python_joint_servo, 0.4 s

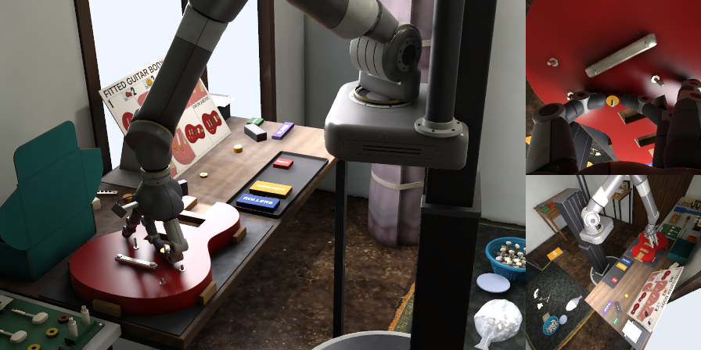R joints -52 48 -20 109 24 33 41, 475 295 52, 0 0 -100, 77 -64 0, 22, tips 0 -24 158, 30 117 163, 0 21 160, -30 124 157. Torso joints 841. Base. Camera -62 1448 855, 24 -86 -45, -97 -25 -3
arm.servo_j([-0.910, 0.840, -0.352, 1.899, 0.414, 0.580, 0.709])
arm.gripper.move(0.022)
arm.move_thumb(0.000, -0.024, 0.158)
arm.move_index(0.030, 0.117, 0.163)
arm.move_middle(0.000, 0.021, 0.160)
arm.move_ring(-0.030, 0.124, 0.157)
torso.move(0.841)
base.move(0.000, 0.000, 0.000)

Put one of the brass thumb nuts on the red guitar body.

arm.servo_j([-0.922, 0.859, -0.360, 1.851, 0.401, 0.623, 0.727])
arm.move_index(0.030, 0.125, 0.157)
arm.move_middle(0.000, 0.022, 0.160)
arm.move_ring(-0.030, 0.123, 0.158)
